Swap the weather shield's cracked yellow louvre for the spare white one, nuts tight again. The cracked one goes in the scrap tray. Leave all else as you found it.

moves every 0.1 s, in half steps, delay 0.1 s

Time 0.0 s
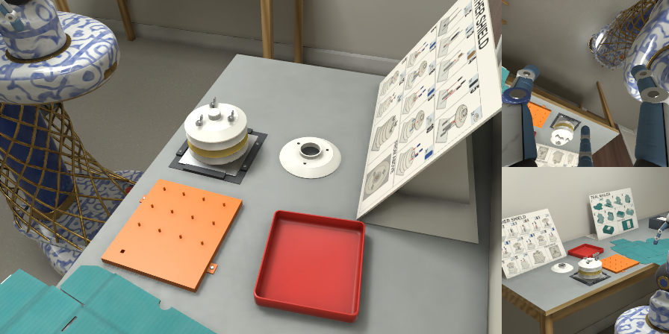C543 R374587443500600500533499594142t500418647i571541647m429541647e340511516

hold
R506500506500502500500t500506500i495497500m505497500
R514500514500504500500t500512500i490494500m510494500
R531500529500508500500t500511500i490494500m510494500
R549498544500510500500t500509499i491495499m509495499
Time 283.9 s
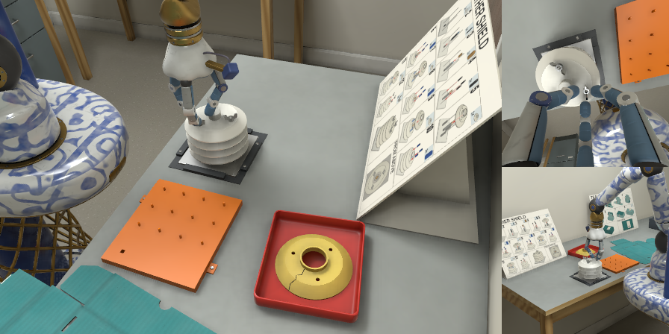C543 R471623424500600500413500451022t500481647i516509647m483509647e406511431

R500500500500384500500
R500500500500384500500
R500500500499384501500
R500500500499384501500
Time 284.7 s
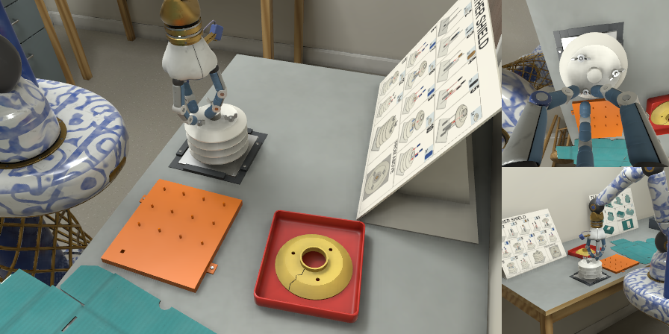C543 R471623424500600500562500421022t500481647i516509647m484509646e406511427

R500500500500384500500
R501500499499384501500
R500500500499382501500e501500504
R500500500500384500500
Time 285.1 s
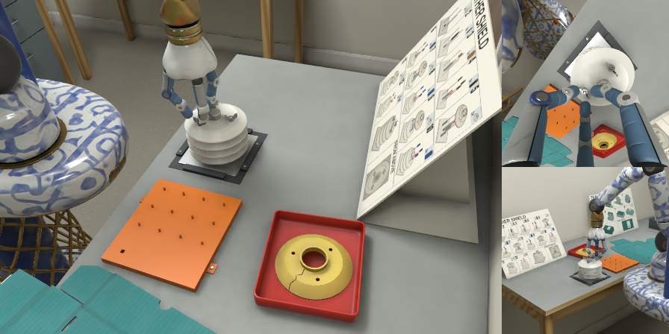C543 R471623424500600500600500496022t500481647i516509647m484509646e406511426

R500500500500384500500
R499500499499384501500
R500500500499384501500
R500498500500406500500
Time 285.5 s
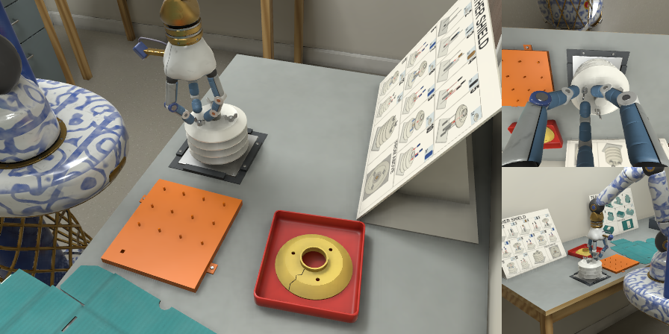C543 R471623424500600500568500573022t500481647i516509647m484509646e406511426

R500498500500446500500
R500500500500478500500
hold
hold
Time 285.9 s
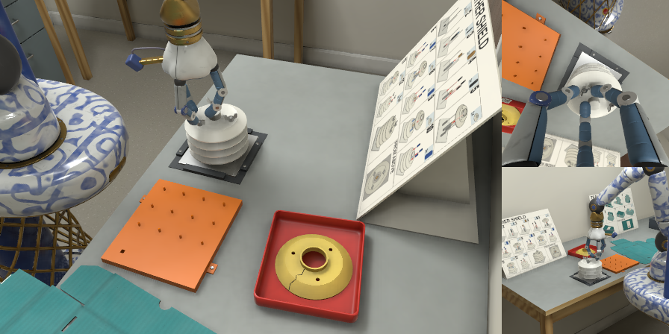C543 R471623424500600500538500593022t500481647i516509647m484509646e406511425

hold
R500510500500520500500
R500518500500538500500t500503500i497499500m502499500
R500514500500530500500t500505500i495498500m504498500
R500506500500512500500t500505500i495497500
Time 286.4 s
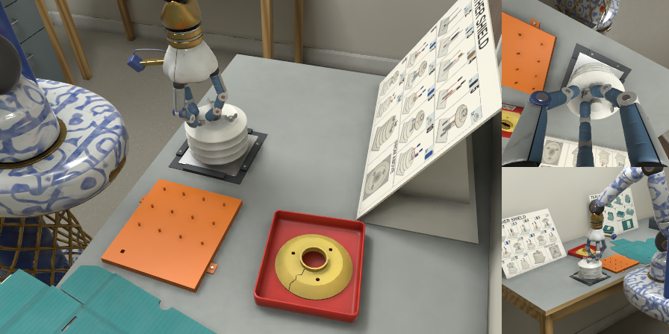C543 R471625424500600500550500586021t500482647i516509647m484509646e408511426

R500502500500504500500t500505500i495497500m504498500
R500502500500510500500t500505500i495497500m504498500
R500500500500544500500t500501500i495497500m504498500
R500500500500582500500t500499500m504497500
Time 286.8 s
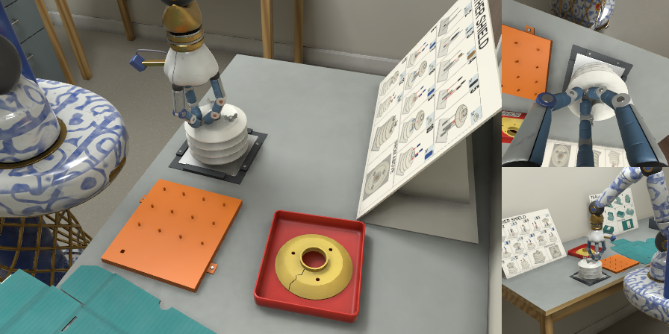C543 R471626424500600500557500582010t500487647i510506647m488507647e408511426

R500502497500602500500i500500499m505496499
R500502497501606499500m505494499
R497500497501608499500m505492499
R496500499500608500500t500502499i499500500m502492499
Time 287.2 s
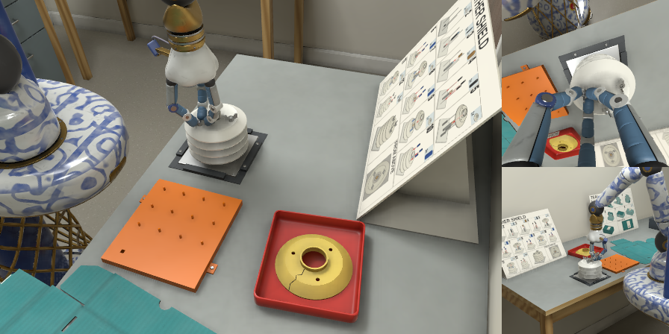C543 R472626424500600500596500528009t500485647i508505647m493511648e409511427

R496502499501608501500t500506498i495497498m503491496
R497502500500606500500t500508497i492496496m506490494
R497502500500606500500
R497500500500608500500e500500514
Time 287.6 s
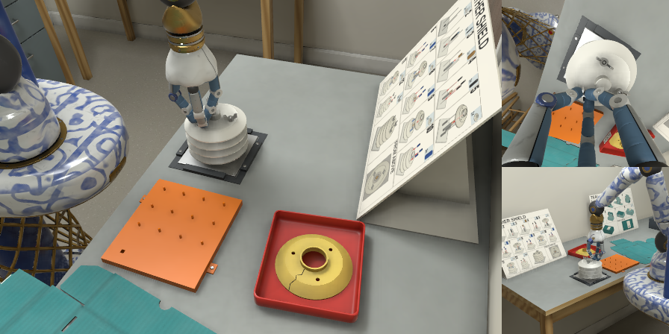C543 R471626424500600500587500451005t500488647i506503646m495509647e409511428

R497502497501608499500
R497502500501606499500m503492497
R497502500500606500500t500506497i494498498
R497502500500608500500t500507497i493498497m504491496
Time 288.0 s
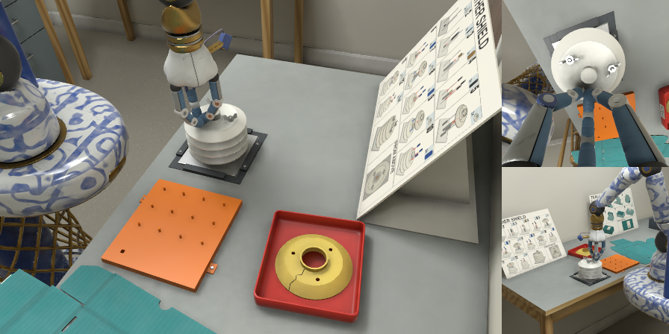C543 R471626423500600500526500404002t500488647i506501645m497508645e408511430

R496502501500608500500t500508496i492498496m506490495
R497502503500600500500t500506497i493498497m505493496
R499502501500562500500t500502499i497500499m501497499
R499500501500524500500t500499500i500501500m498500501
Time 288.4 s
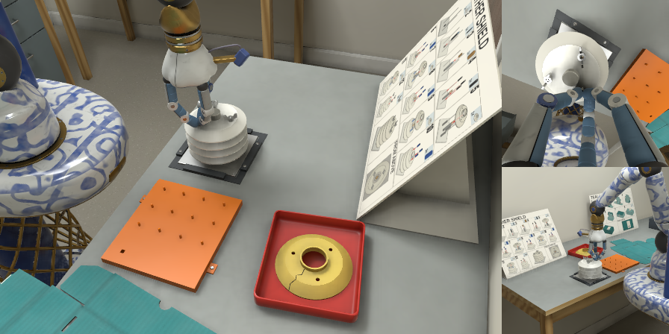C543 R471626423500600500452500412002t500488647i506500645m499509645e408512432

R499492501t500499500i501501500m497499501
R501486501t500499500i501502500m495500501
R501486501t500498499i501502499m495499500
R500490500t500495499i506505500m490501500
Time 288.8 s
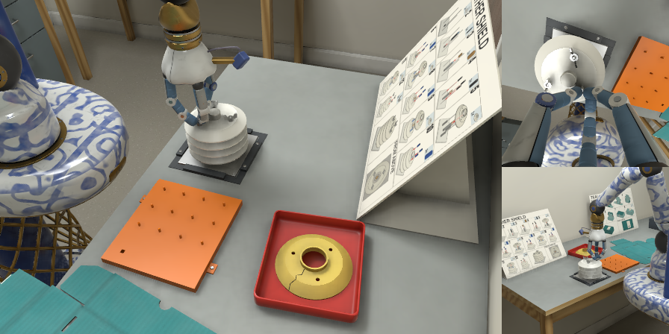C543 R471624423500600500443500418006t500486647i508500645m498511645e407511431

Ri507506501m488502501
Ri506506502m488500501
Rm494499501
Ri502503501m498498501
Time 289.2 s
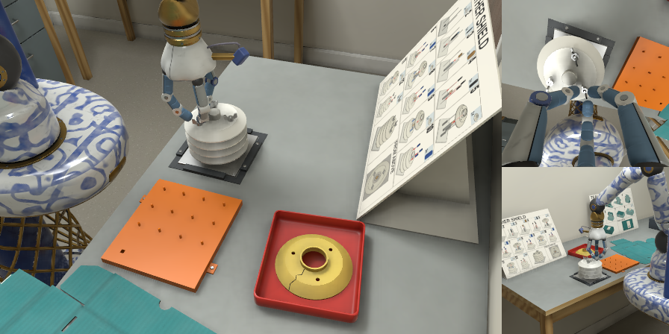C543 R471623423500600500443500418019t500481646i514506646m486512646e406511431

hold
Rm500499500
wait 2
R500492500500452500500
R500486500500404500500
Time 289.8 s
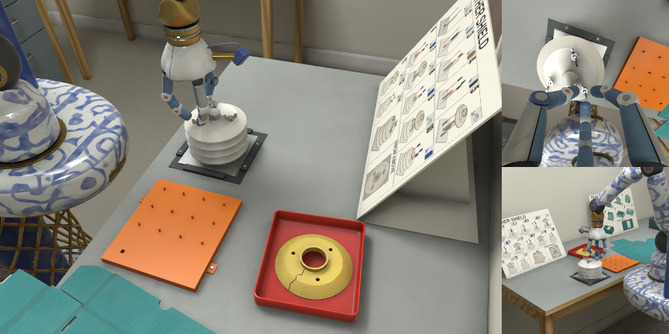C543 R471623423500600500443500418021t500481646i516509647m484509647e406511431

R501488501500384500500
R503496503500382500500
R503500506500382500500
R503500508500382500500
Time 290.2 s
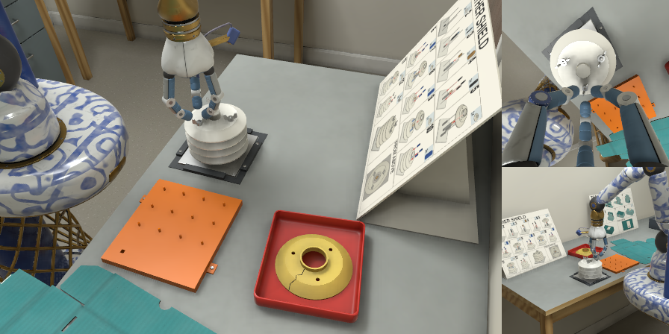C543 R471621424500600500517500401021t500481646i516509647m484509647e405510429

R504500510499382501500
R507500513499384501500
R508500517500384500500
R508498520500382500500
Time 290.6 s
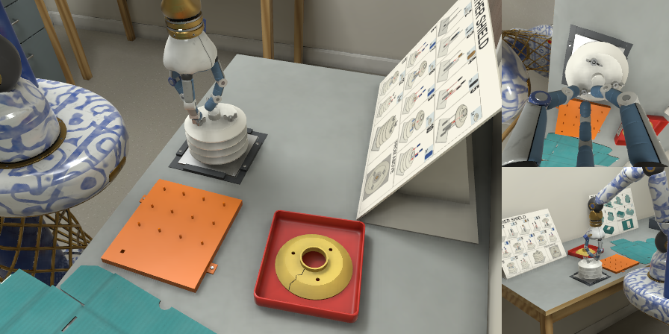C543 R472621426500600500586500450021t500481646i516509647m484509647e406511428

R508498520499382501500
R507500518499382501500
R508500517501382501500e507502507
R508500517501384501500
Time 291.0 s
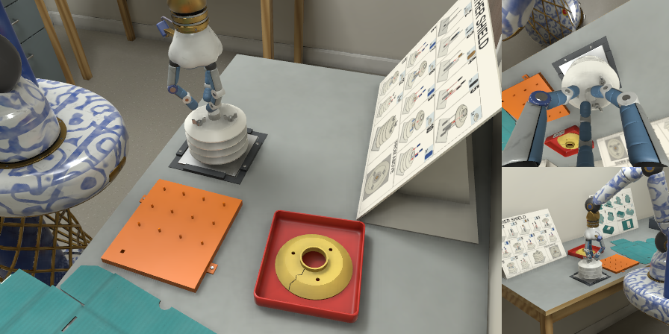C543 R473621430500600499594500534021t500481646i516509647m484509647e407511428

R508500520500382500500
R508500520500382500500
R507500518500382500500
R507500516500382500500
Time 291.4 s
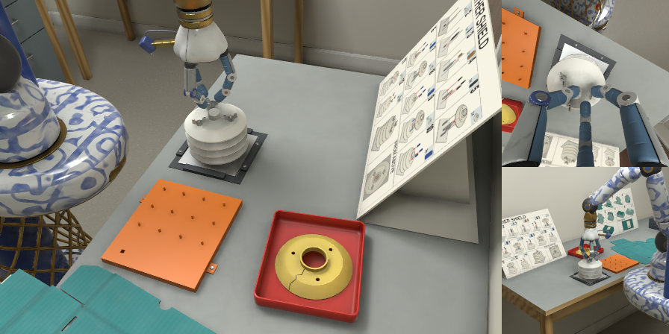C543 R475621434500600500535500594021t500481646i516509647m484509647e409512429

R506498511500382500500
R503498508500384500500
R503500506499384499500
R501502504499382499500
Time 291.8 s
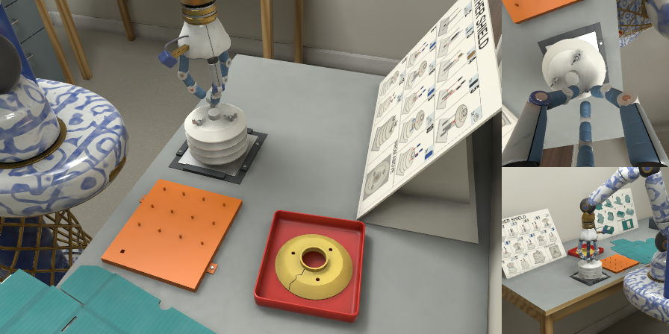C543 R476621437500600500451500587021t500481646i516509647m484509647e410512428

R500504503499382501500
R500506500499390501500
R500506500500426500500
R500502500500464500500
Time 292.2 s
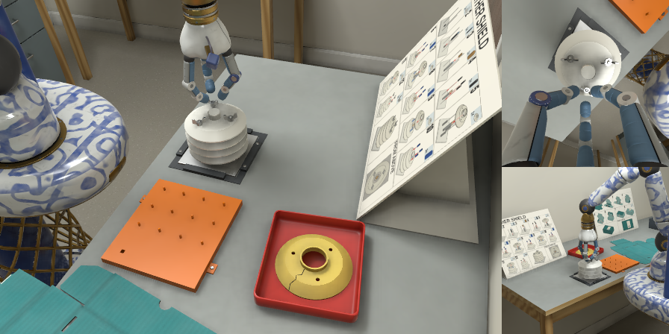C543 R477622438500600499402500520021t500481646i516509647m484509647e411512427

R500500500500488500500
hold
hold
hold
R497508500500498500500
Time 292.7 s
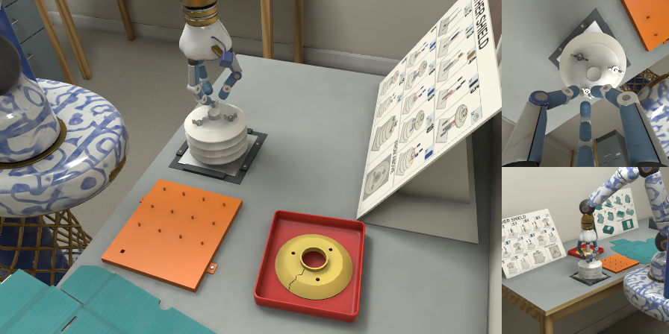C543 R477623438500600500400500504021t500481646i516509647m484509647e412512426

R497516500500494500500t500502500i498499500m502499500
R497514500t500504500i496498500m504497500
R499508501500500500500t500504500i496497500
R500504500501502499500t500504500i496497500m504497500
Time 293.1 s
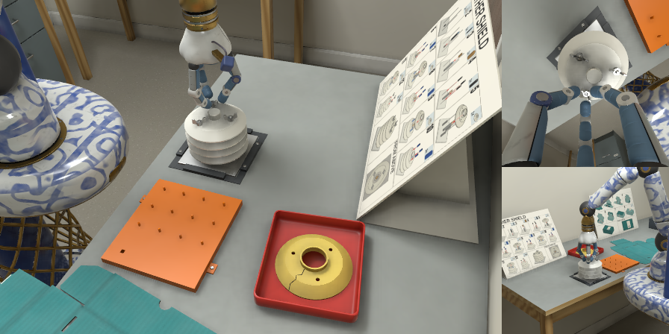C543 R476625438500600500400500501018t500483646i514508647m485508647e413513426

R500500500501512499500t500499500i496497500m505498500
R499500499500552500500i499500500m505498500
R501500499500594500500m505497500e500500514
R503500497500616500500m505497500
